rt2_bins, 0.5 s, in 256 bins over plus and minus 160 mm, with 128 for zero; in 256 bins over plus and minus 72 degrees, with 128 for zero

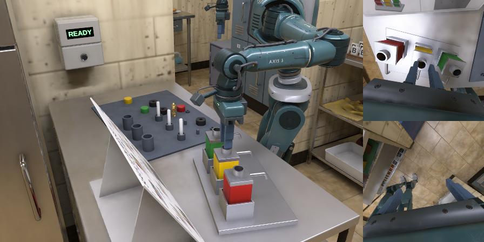R 332 -379 1088, 0 0 -100, 0 -100 0, 110. L 158 690 1040, 0 0 -100, 41 -91 0, 27. Base. Camera 74 1440 1475, 24 -86 -45, -97 -25 -2

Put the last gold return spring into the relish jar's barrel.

0 128 128 128 128 128 128 0 172 60 140 128 128 128 168 128 128 128
